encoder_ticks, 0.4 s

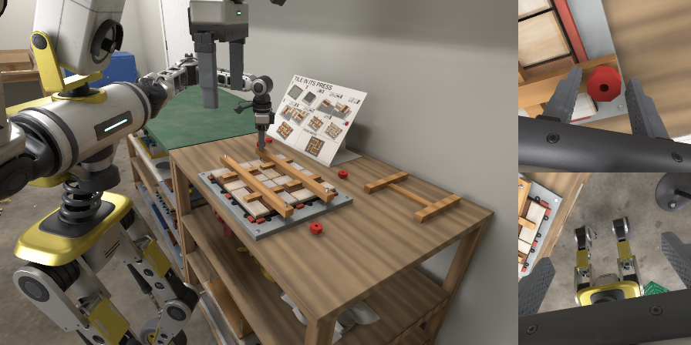R joints 152 16 -121 75 -33 100 -132, 394 -86 1258, 0 0 -100, 0 -100 0, 110. L joints 54 98 -58 107 93 -85 -154, 324 486 939, 0 0 -100, -27 96 0, 46. Torso joints 393. Base. Camera 556 -538 1364, -20 86 -46, 97 23 2
3773,2228,672,2904,1676,3189,544,110,2662,3160,1392,3268,3110,1077,297,46,393,0,0,2048

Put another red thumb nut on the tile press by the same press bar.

3773,2228,672,2903,1676,3189,544,110,2683,3160,1430,3265,3125,1020,296,52,393,0,0,2048
